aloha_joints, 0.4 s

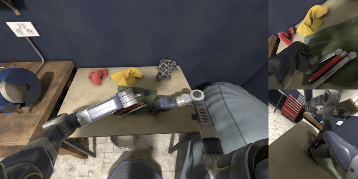R joints 63 27 -58 81 92 -96 -86, 411 -146 824, 0 53 -85, 2 85 53, 0, tips 16 47 123, 22 58 126, 4 44 124, -13 47 122, -28 49 109. L joints 16 49 -79 96 12 -96 78, 484 21 829, -1 0 -100, -98 -22 1, 21, tips 15 -28 125, 21 -65 126, 4 -65 125, -13 -65 122, -28 -67 110. Torso joints 545. Base. Head -3 50. Camera 110 -5 1402, 64 -3 -77, -5 -100 0
[0.282, 0.850, -1.386, 1.667, 0.213, -1.670, 1.361, 0.22, 0.015, -0.028, 0.125, 0.021, -0.065, 0.126, 0.004, -0.065, 0.125, -0.013, -0.065, 0.122, -0.028, -0.067, 0.110, 1.093, 0.477, -1.015, 1.409, 1.609, -1.675, -1.504, 0.00, 0.016, 0.047, 0.123, 0.022, 0.058, 0.126, 0.004, 0.044, 0.124, -0.013, 0.047, 0.122, -0.028, 0.049, 0.109, 0.545, 0.000, 0.000, 0.000, -0.054, 0.872]

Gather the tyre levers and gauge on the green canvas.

[0.288, 0.842, -1.397, 1.672, 0.198, -1.665, 1.367, 0.25, 0.015, -0.027, 0.125, 0.021, -0.066, 0.126, 0.004, -0.066, 0.125, -0.013, -0.068, 0.122, -0.027, -0.069, 0.110, 1.093, 0.477, -1.015, 1.409, 1.608, -1.675, -1.505, 0.00, 0.018, 0.065, 0.115, 0.020, 0.045, 0.121, 0.004, 0.041, 0.122, -0.013, 0.048, 0.122, -0.028, 0.050, 0.109, 0.545, 0.000, 0.000, 0.000, -0.055, 0.871]
